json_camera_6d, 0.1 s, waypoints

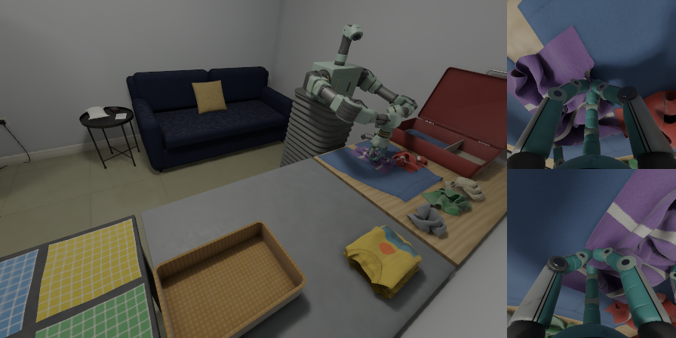R 692 -62 1238, -8 79 61, 84 -28 47, 2, tips 0 -7 148, 8 6 148, -8 6 148. L 781 -133 1346, -9 79 61, 84 -27 47, 2, tips 0 8 147, 8 -6 148, -8 -4 149. Base. Camera 1492, 8 -79 -61
{"right": {"position": [0.692, -0.062, 1.238], "rotation": [-0.541, -0.546, 0.640, 0.838, -0.281, 0.468], "gripper": 0.002, "thumb": [0.000, -0.007, 0.148], "index": [0.008, 0.006, 0.148], "middle": [-0.008, 0.006, 0.148]}, "left": {"position": [0.781, -0.133, 1.346], "rotation": [-0.540, -0.552, 0.635, 0.837, -0.275, 0.473], "gripper": 0.002, "thumb": [0.000, 0.008, 0.147], "index": [0.008, -0.006, 0.148], "middle": [-0.008, -0.004, 0.149]}, "base": [0.000, 0.000, 0.000]}

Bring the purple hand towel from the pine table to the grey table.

{"right": {"position": [0.695, -0.086, 1.220], "rotation": [-0.540, -0.550, 0.636, 0.837, -0.274, 0.474], "gripper": 0.046, "thumb": [0.000, 0.027, 0.123], "index": [-0.029, -0.016, 0.111], "middle": [0.030, -0.018, 0.110]}, "left": {"position": [0.783, -0.156, 1.328], "rotation": [-0.534, -0.550, 0.642, 0.842, -0.278, 0.462], "gripper": 0.049, "thumb": [0.000, -0.024, 0.124], "index": [-0.031, 0.018, 0.110], "middle": [0.032, 0.019, 0.109]}, "base": [0.000, 0.000, 0.000]}
